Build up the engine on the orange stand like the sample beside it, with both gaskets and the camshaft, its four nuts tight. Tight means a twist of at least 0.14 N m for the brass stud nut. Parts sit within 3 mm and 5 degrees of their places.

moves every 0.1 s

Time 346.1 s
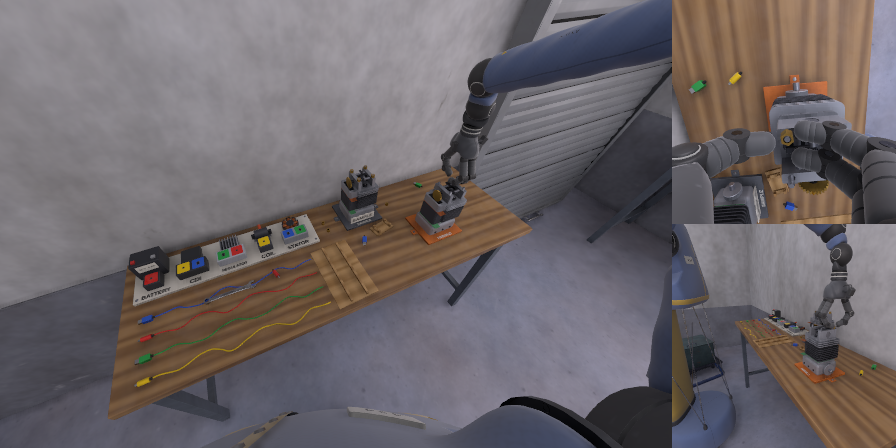C548 R609646439501600500527500404017t500480659i515519660m485519660e635507344 E496547

R498498498500453500500
R498498498500453500500
R498498498500453500500
R499500498500454501500e502509503
R499500498500459501500e506515502
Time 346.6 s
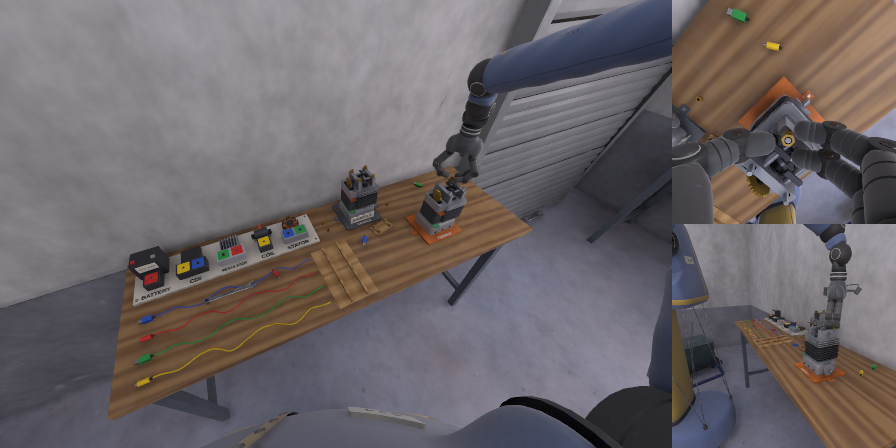C548 R608645439501600500592499461017t500480659i515519660m485519660e635506343 E496547

R499500498500465500500e510520501
R499499498500478500500e507517502
hold
hold
hold
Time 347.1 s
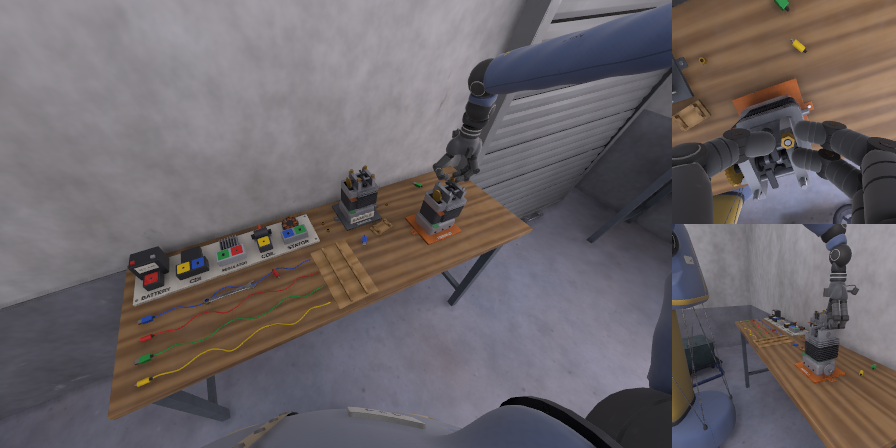C548 R608646438500600500600500504017t500480659i515519660m485519660e638511343 E496547

hold
R499500498t500502500i500497500m500497500e500508503
R499502498500500499500t500505500i500495500m500495500e502512503
Ri500495500m500495500
Rt500504500i500495500m500495500
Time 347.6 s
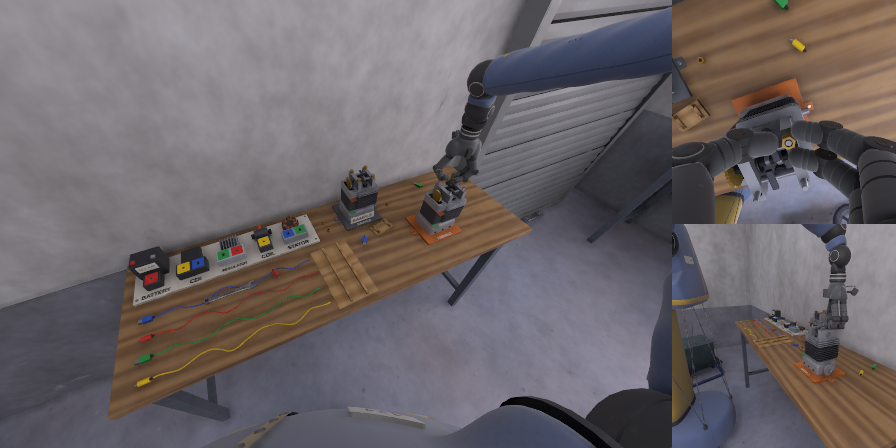C548 R608647438501600500600499503009t500483659i515515660m485515660e639513343 E496547

Rt500503500i500495500m500495500
R499498499500502500500t500503500i500495500m500495500
R499499499500514500500t500504500i500495500m500495500
R499499499501527500500t500504500i500495500m500495500
R499498500501538500500t500500499i500499499m500499499
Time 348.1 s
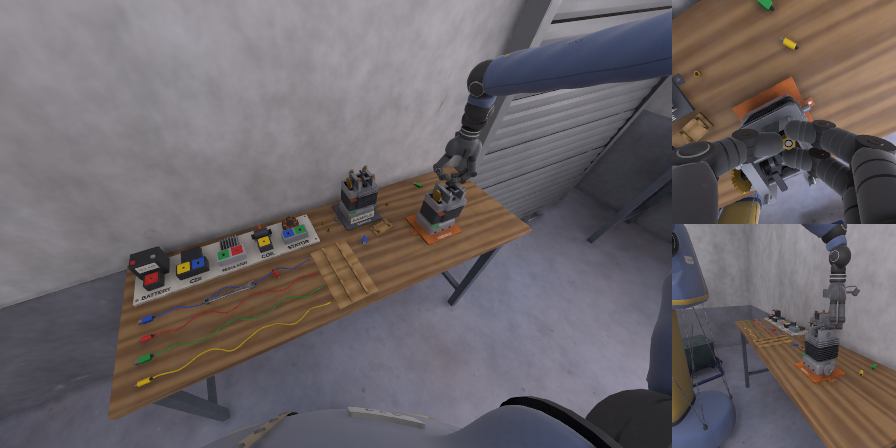C548 R608647439501600500598499482000t500488659i515509661m485509661e641515342 E496547

R500498500500546500500t500501498i500499498m500499498
R500499500500549500500t500503497i500497497m500498497
R499498500500549500500m500497498e503516502
R500498500500549499500
R500498500501550499500t500504498i500497499m500497499
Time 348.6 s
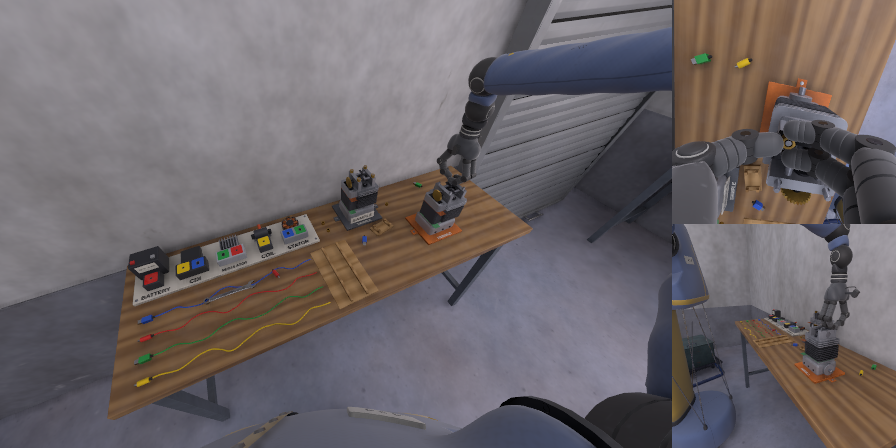C548 R608647439501600500546500411000t500488658i515509659m485508659e644523342 E496547

R500498499501550500500e504515501
R501498498500549500500
R501498498500549500500i500496498m500497499
R501498498500549499500t500504498
R500498497501549499500e502513501
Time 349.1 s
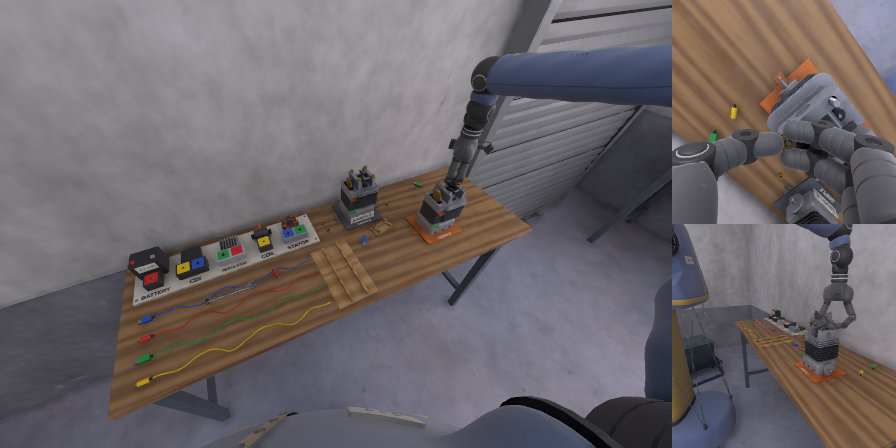C548 R609647439501600500455500411000t500488658i515508660m485507659e648530341 E496547

R500498497501549500500
R500498497500550500500
R499498497500548500500e500511502
R499498497501547500500
R499498496501546499500
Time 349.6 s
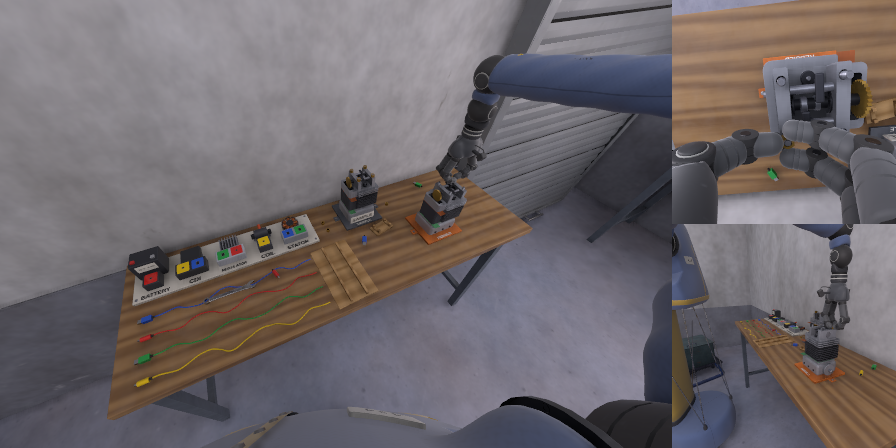C548 R610647439500600501401500483000t500488658i515508659m485507659e650535340 E496547

R498498496500547500500
R498498497500547500500e499509502
R497498497500547500500
R496498497500547500500
R497498497500547500500
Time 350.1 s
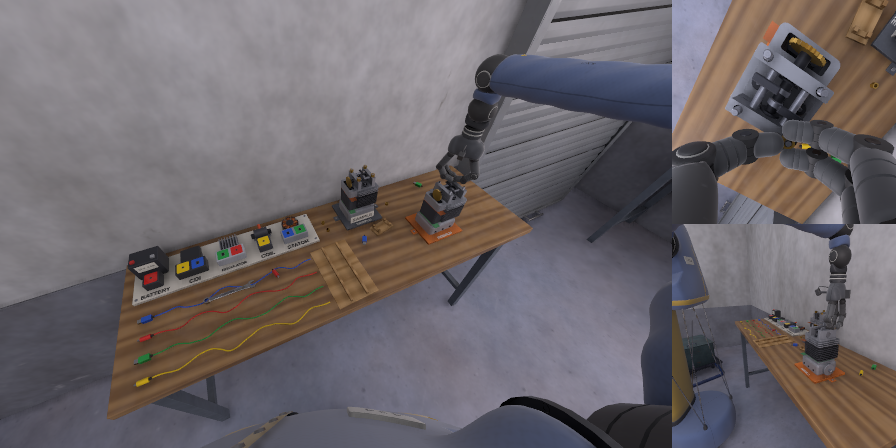C548 R610647438500600500420500559000t500488658i515507659m485507659e652540339 E496547

R496498497501547499500e499508502
R496498498501547499500e499508502
R496498499501547500500e498510503
R497499500500547500500e499510502
R497499500500548500500
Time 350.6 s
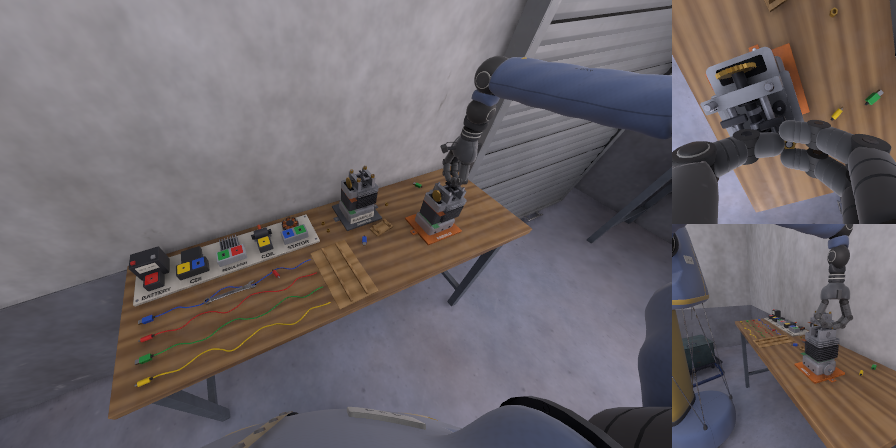C548 R609648437501600500506500600000t500489658i515504658m485508659e652545340 E496547

R497499500500547500500e497506503
R497499500501541500500e496494503
R498499500501533499500e494485504
R498499499500519500500
R499499499500506500500
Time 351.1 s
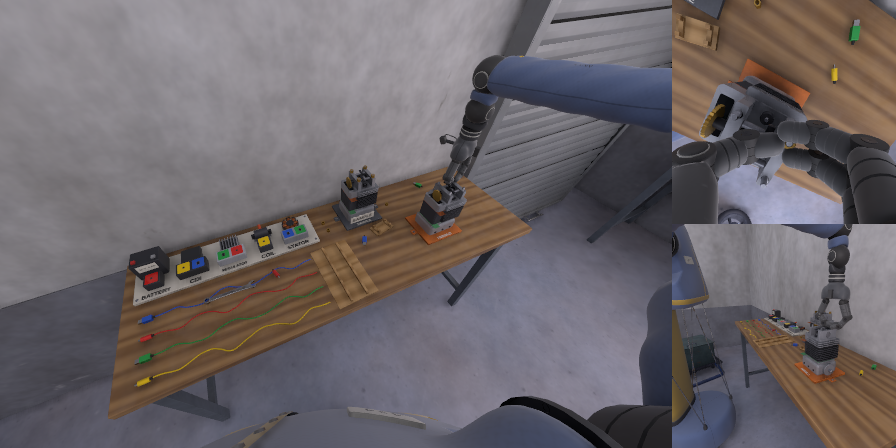C548 R608647438501600500567499575000t500489657i515503656m485509660e652542340 E496547

Re497500503
hold
hold
Rt500503499i500502502e496497503
R499498500t500500499i500506503m500500499
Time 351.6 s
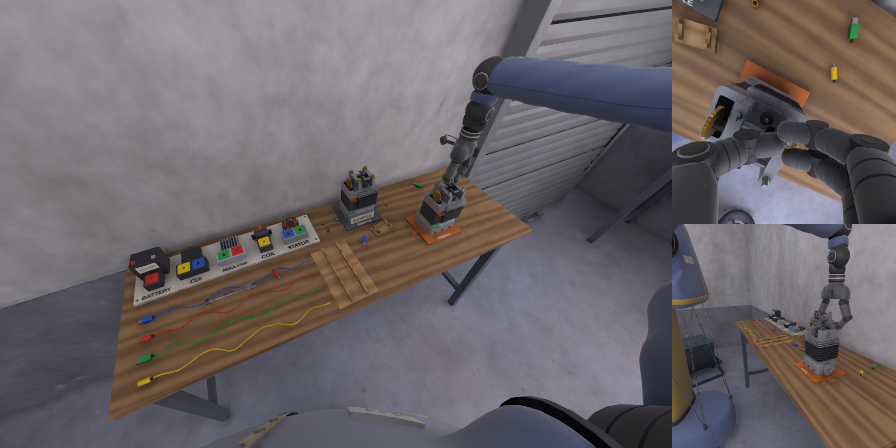C548 R608647438501600500567499574000t500489657i515503656m485509660e651540340 E496547

Rt500493501i500513504m500507500
R499498499t500488502i500516503m500512500
R499498499t500488502i500517503m500512500
R499496499t500493501i500513502m500509501
R499489499t500498500i500506501m500504501
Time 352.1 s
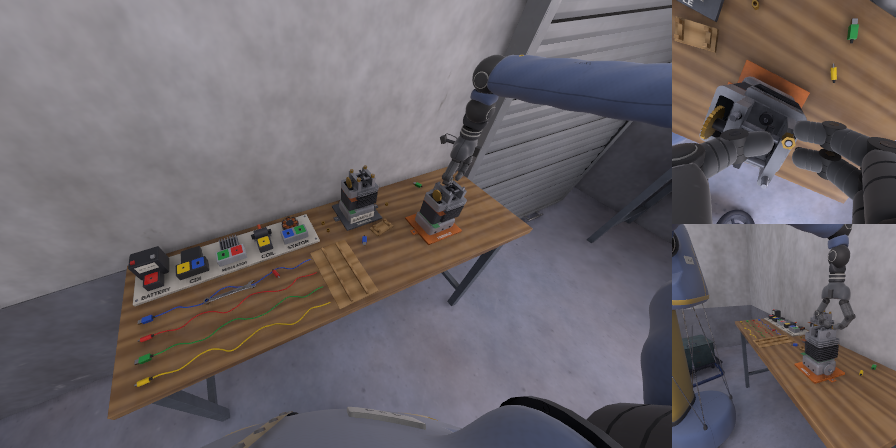C548 R608647438501600500567499574019t500478659i515519660m485520660e651539340 E496547

R498482499500497500500i500501500m500501500
R494477500500487500500e494489504
R489477503500476500500e489484507
R479484507500466500500
R472493510499460500500
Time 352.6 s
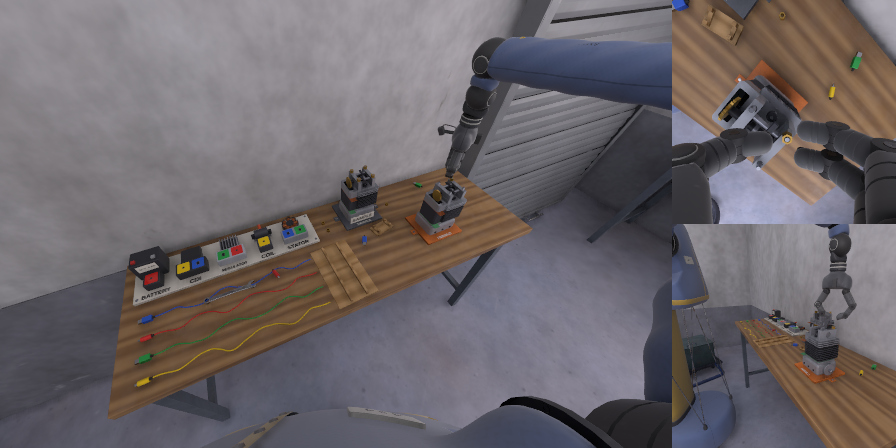C548 R603637440500600501538499592022t500477659i515522660m485522660e648532342 E496547

R469501512499457500500
R469506513500456500500e473497520
R470510511500456500500e473497519
R471511511500456500500e473500518
R472515510500455500500e473503518
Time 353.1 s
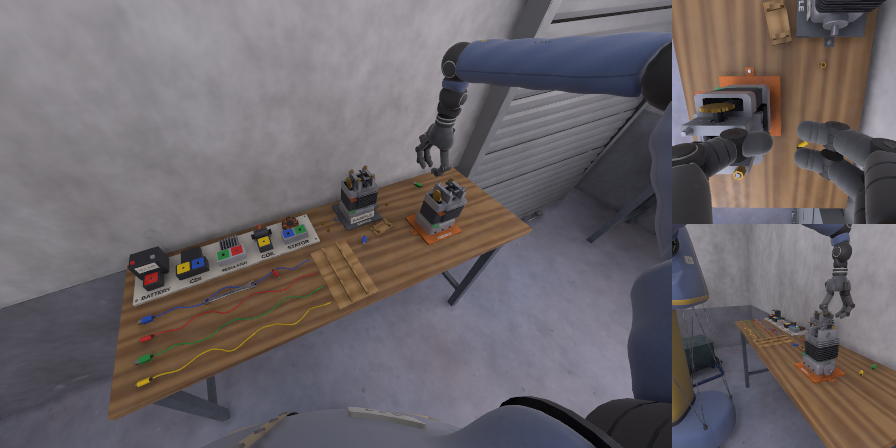C548 R589641446501600500465501594022t500477659i515522660m485522660e634530351 E496547

R473517510500455500500e473503517
R474518510501456500500e474504516
R474520509500456500500e473505515
R476521508500456501500e473506515
R478522508500456501500e473506514
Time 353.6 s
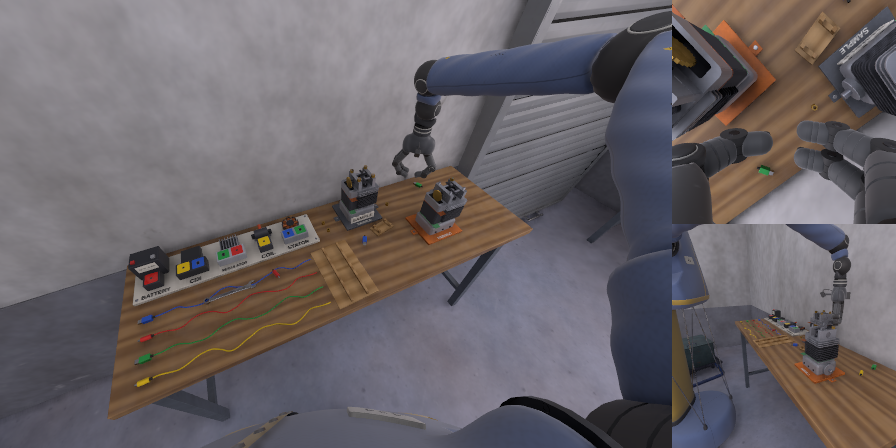C548 R574653452501600500404501527022t500477659i515522660m485522660e620530360 E496547

R480524507500456500500e472507514
R481525507501456500500e471507514
R482526506501456500500
R484527505501456500500
R486529504500456500500
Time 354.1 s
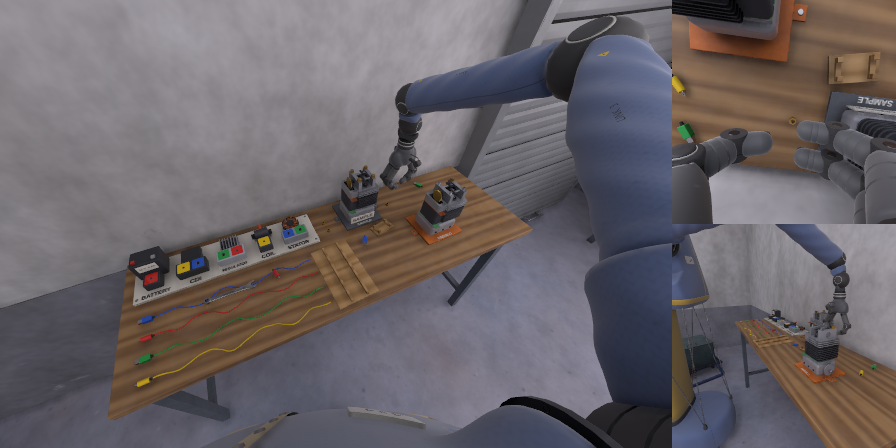C548 R564669457501600500416501445022t500477659i515522660m485522660e605533366 E496547

R488530504500456500500
R489531503500455501500e472512510
R492530502501456501500e477512508
R495528501501459500500e488526506
R497527500501463500500e497535504
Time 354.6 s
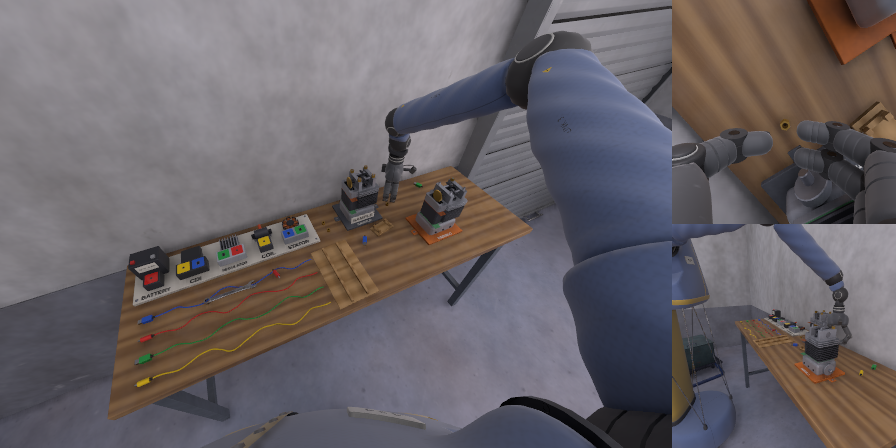C548 R559684459501600500477500403022t500477659i515522660m485522660e594539370 E496547

R499522499501474500500e502533502
R499514499500485500500e501527502
R499506498500494500500
hold
R499497499501500500500
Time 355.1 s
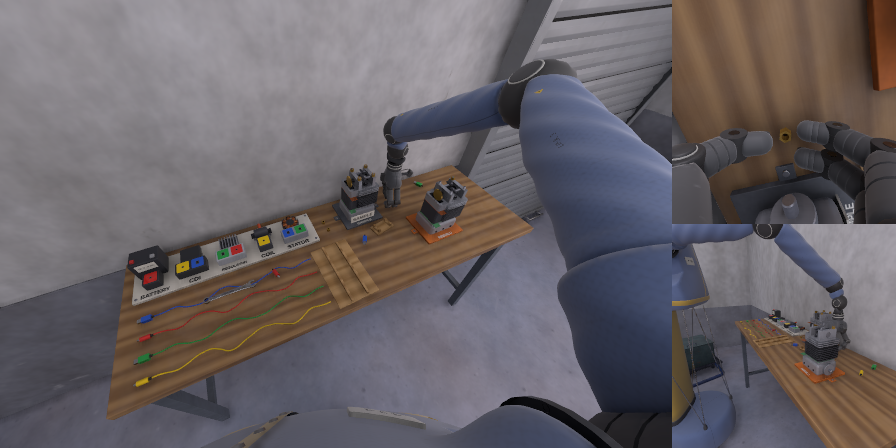C548 R559693459501600500511500401022t500477659i515522660m485522660e595547371 E496547

R499498499
hold
R499501499
R499504499500501500500e497514502
R499504500e497516502
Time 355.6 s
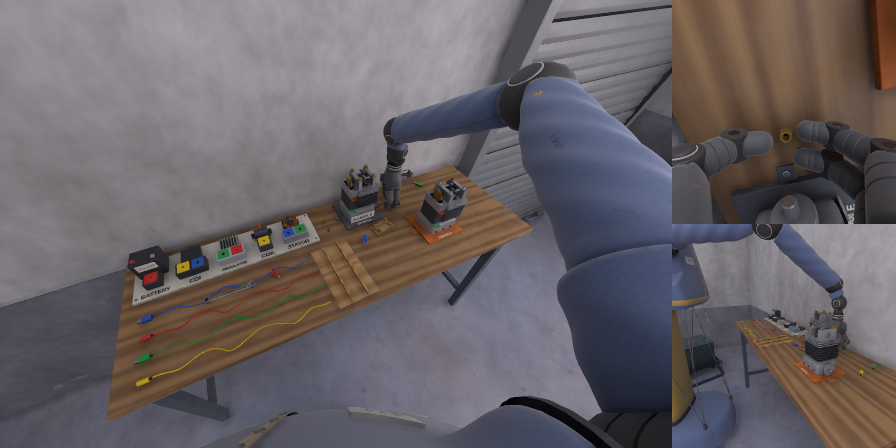C548 R559694459500600500511500401022t500477659i515522660m485522660e595550371 E496547

R499503500e497515502
R499505498e497516502
R499504499e497515502
R500503499e498514500
R500504498e498515501
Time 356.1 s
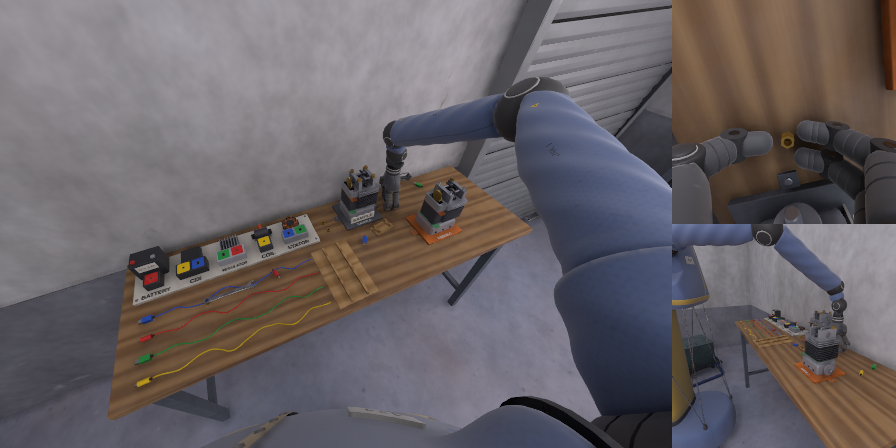C548 R558697459500600500511500401022t500477659i515522660m485522660e596555370 E496547

R499504498e497515501
R499498499e495506501
hold
hold
hold
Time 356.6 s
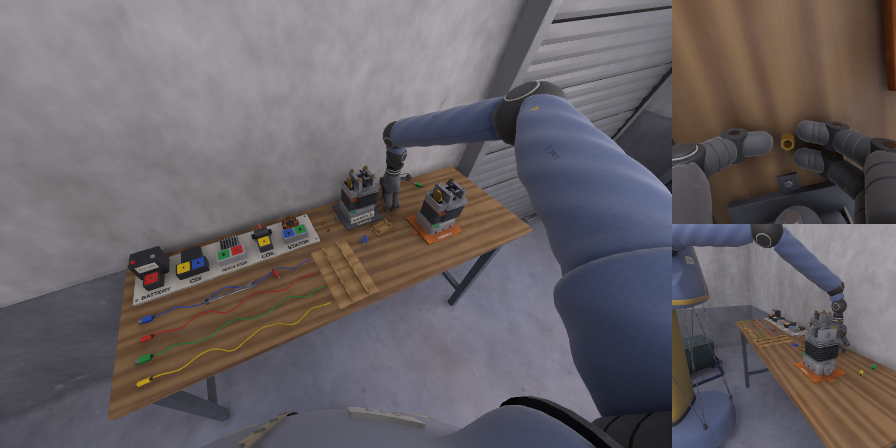C548 R559698459500600500511500401022t500477659i515522660m485522660e597556370 E496547

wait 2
Rt500501500
Rt500505500i500495500m500495500
hold
Rt500504500i500495500
Rt500503500i500495500m500495500
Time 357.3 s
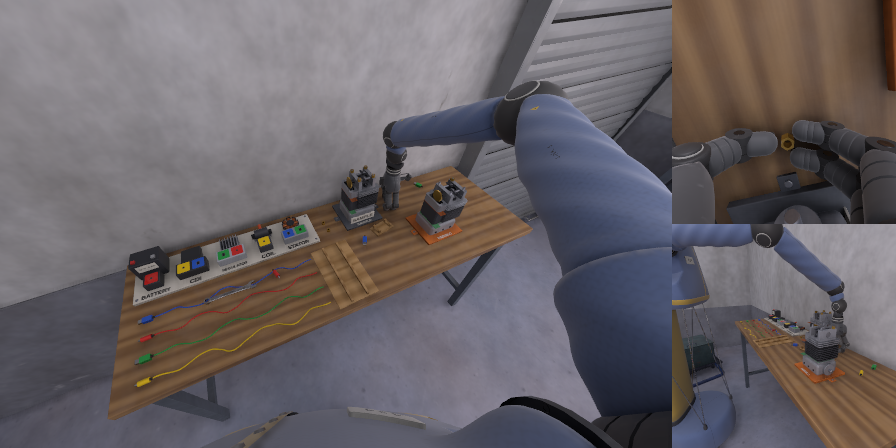C548 R559698459500600500511500401013t500482659i515517660m485517660e597556370 E496547

Rt500503500i500495500m500495500
Rt500503500i500495500
Rt500504500i500495500m500495500
Rt500504500i500495500m500495500
Rt500504500i500495500
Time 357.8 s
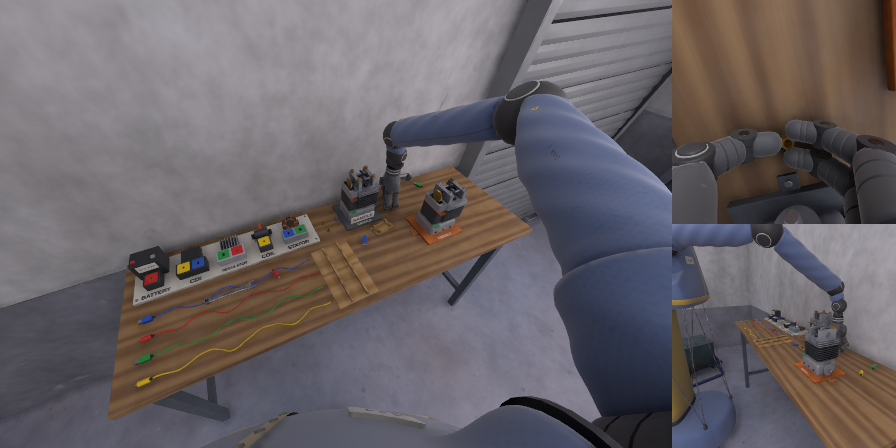C548 R559698459500600500511500401001t500487659i515510660m485510660e597556370 E496547

Rt500500499i500500499m500501500
Rt500501498i500500499m500500499
Rt500502498i500499499m500499499
Rt500502499m500498499
Rm500497499
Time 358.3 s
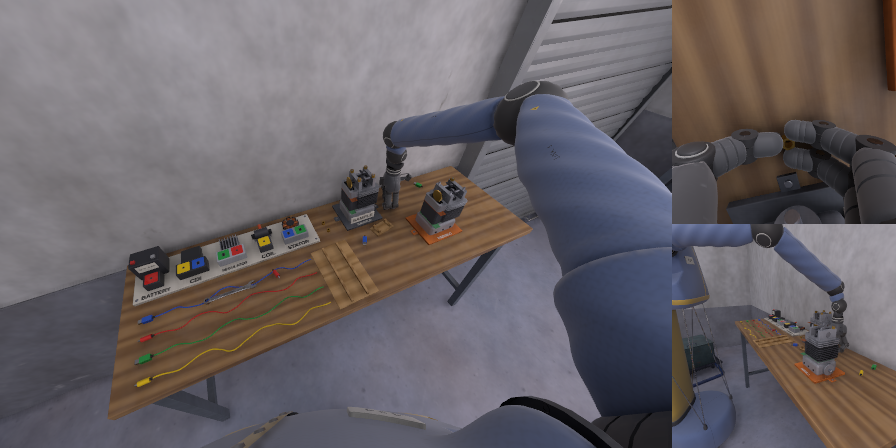C548 R559698459500600500511500401000t500487658i515509660m485510660e597556370 E496547

Ri500498499
Rt500502499
hold
hold
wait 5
R499491498500499500500e500505500
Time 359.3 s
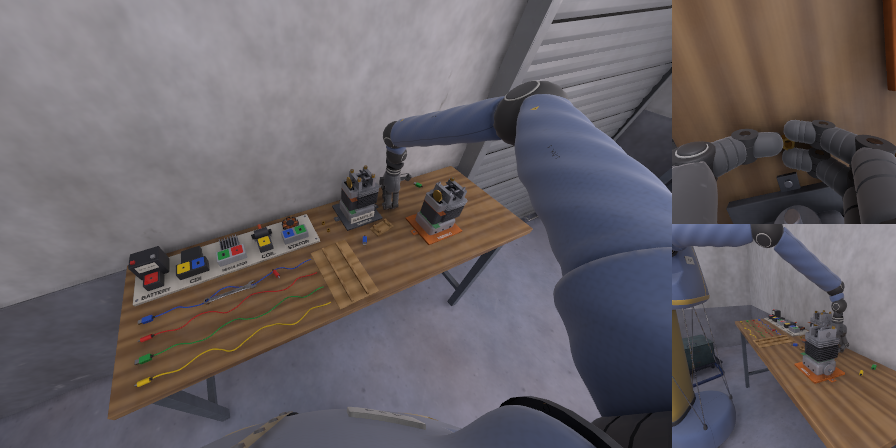C548 R559698459500600500511500401000t500487658i515509659m485509659e597556370 E496547

R500482498500496500500e505502498
R501471497500489500500e510498497
R502462496500481500500e511487497
R506454492499474500500
R510450487499470500500e516469493
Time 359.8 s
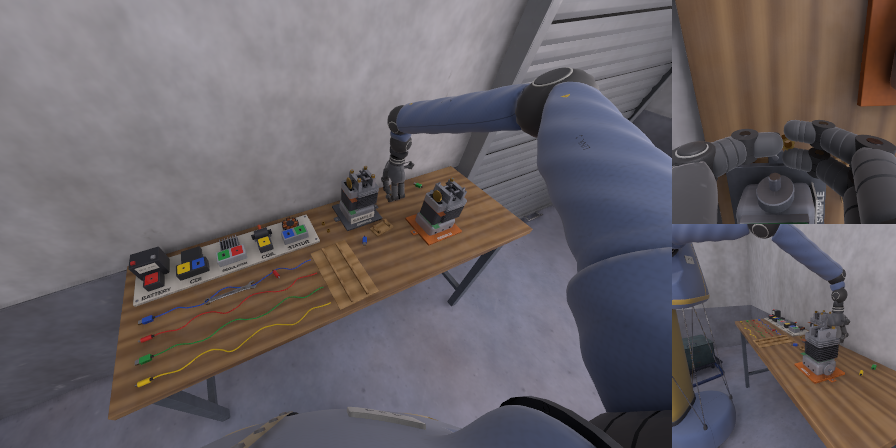C548 R560682457500600501537500407000t500487658i515509659m485509659e605548368 E496547

R516448482499468500500e526470488
R520450478499468500500
R524452474499466500500e531466481
R528454469499465500500e538476477
R532458466498465500500e539475473
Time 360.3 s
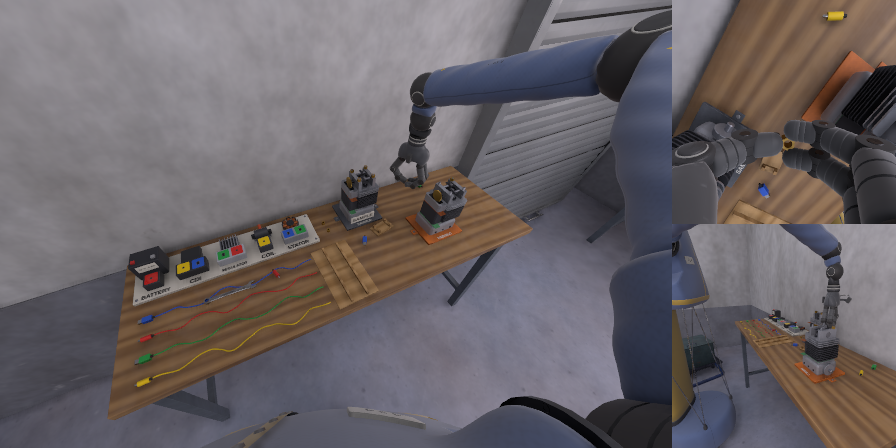C548 R572655445500600501585501448000t500487658i515509659m485509659e625528357 E496547

R534461464498464500500e536471471
R535465461498464500500
R537470459498465500500
R538477459499465500500
R538483459499467500500
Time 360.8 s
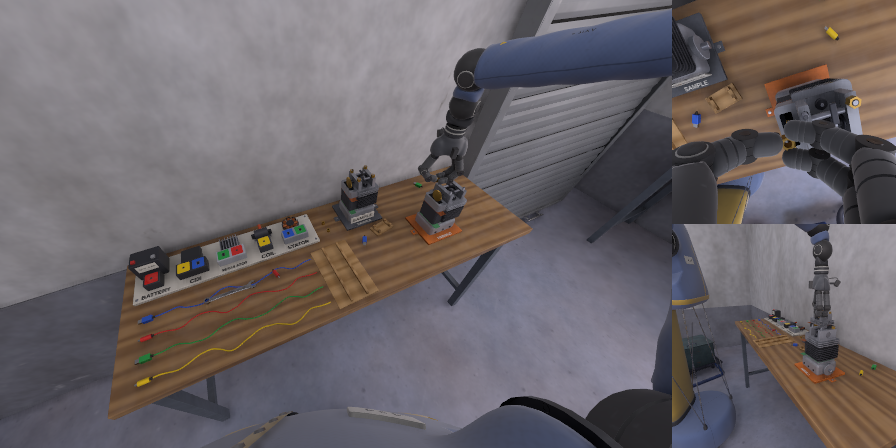C548 R592638425500600501599500513000t500487658i515509659m485509659e647514337 E496547

R532493464498472500500
R524502472498477500500
R515508483499484499500e516514489
R507510492499491499500e510518497
R502507496499496500500e503510501
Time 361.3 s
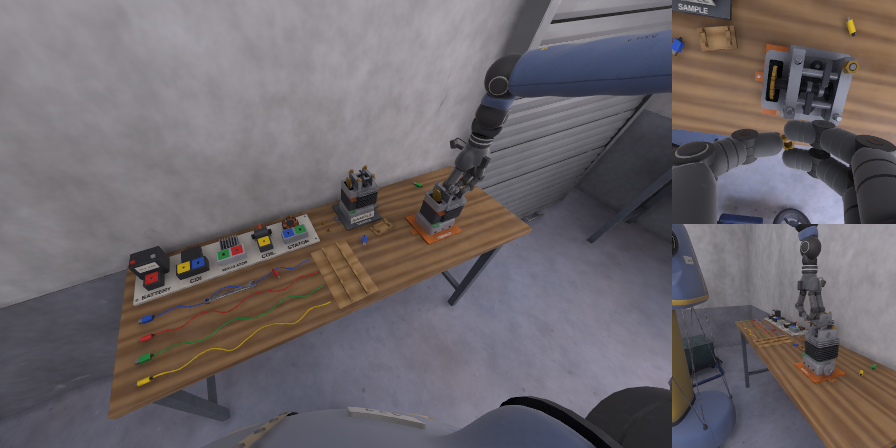C548 R604640413500600500587500549000t500487658i515509659m485509659e659516327 E496547

hold
hold
hold
R499498499
R498499501
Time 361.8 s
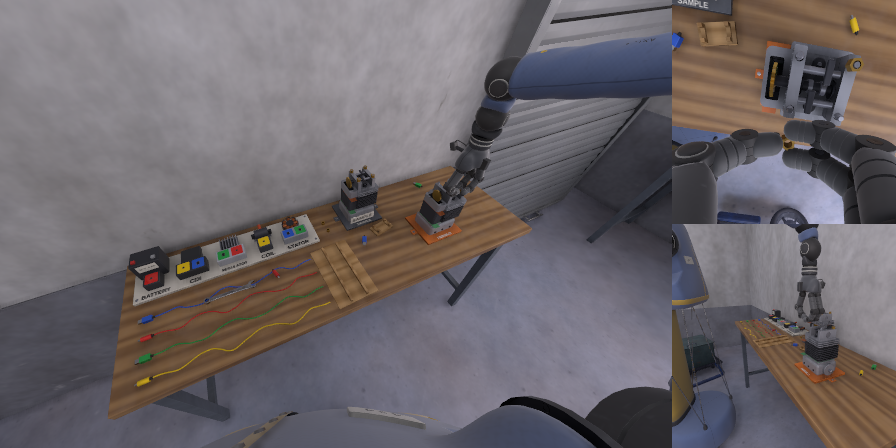C548 R604641412500600500586500550000t500487658i515509659m485509659e659516326 E496547

R497500503
R496500504
R496500504
R496499503
R497499503
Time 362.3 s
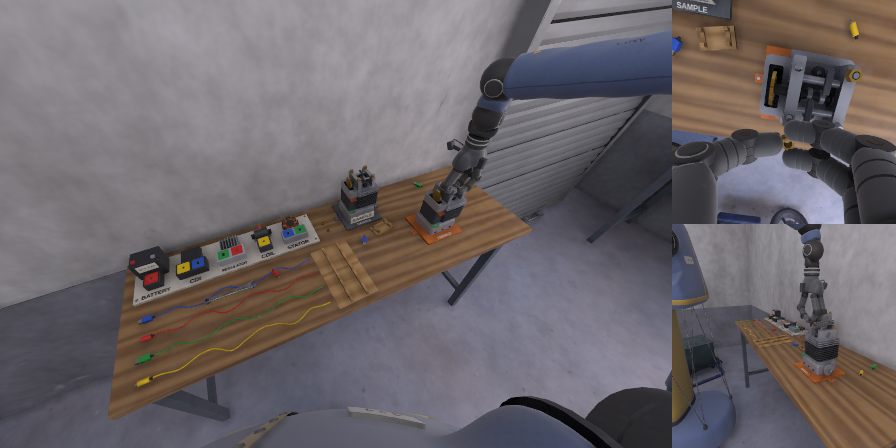C548 R603641415500600499587500550000t500487658i515509659m485509659e657516329 E496547

R497500503501500500500
R496501503
R496501503
R497501503
R497502503
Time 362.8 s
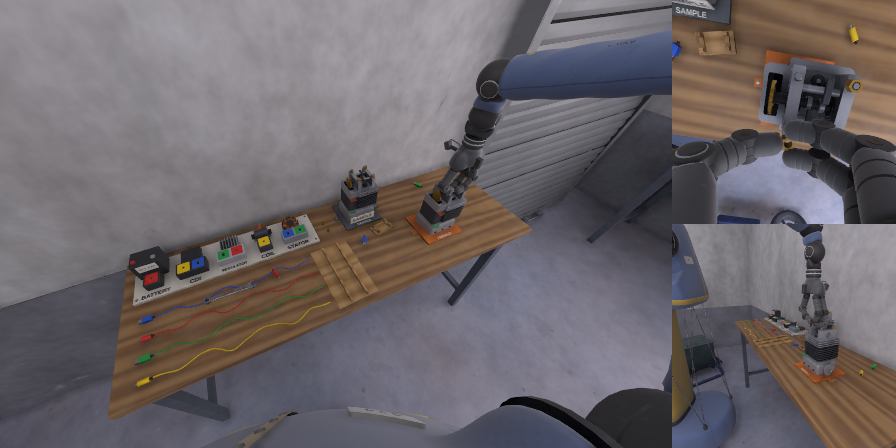C548 R601643417500600500587500550000t500487658i515509659m485509659e655517330 E496547

R497502503
R498502501
R498503499
R499504499
R499504499
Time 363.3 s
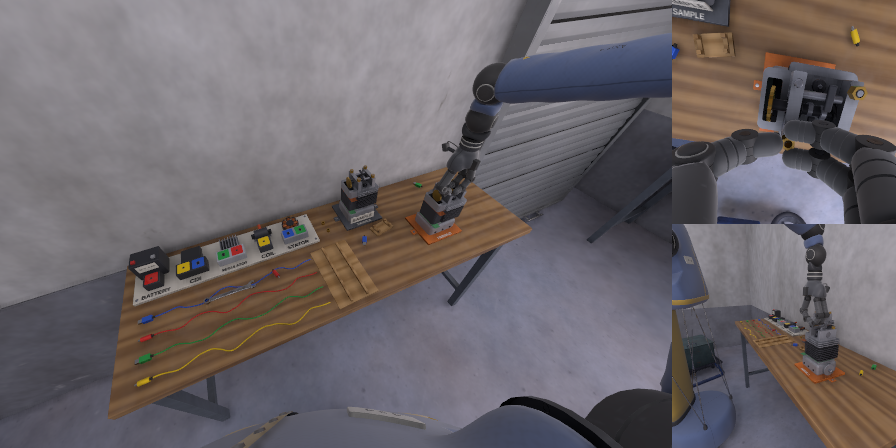C548 R601645418500600500587500550000t500487658i515509659m485509659e654518332 E496547

R499503499
hold
R499499499
R499498499i500499500m500499500
hold
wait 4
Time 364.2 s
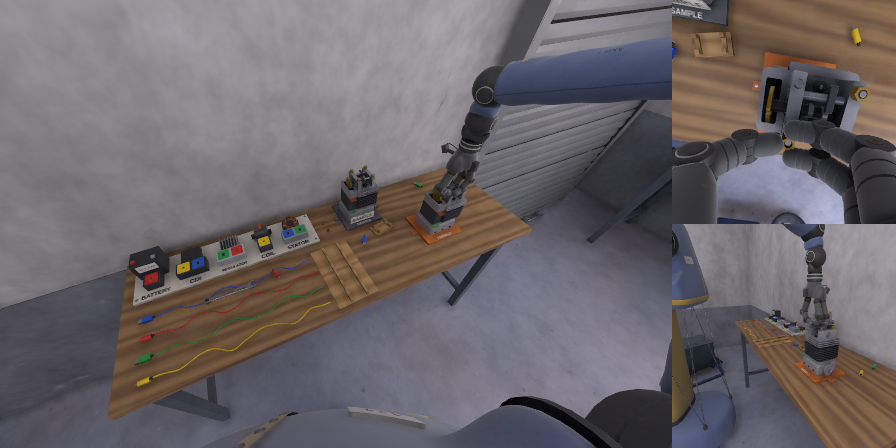C548 R601646418500600500587500550000t500487658i515509660m485510660e654519332 E496547

R499499499501515499500i500498499m500498499
R499499500501530499500
R499499500500540500500t500503499
R498499500500546500500i500498499m500497499e502512502
R499499500500548500500t500504498
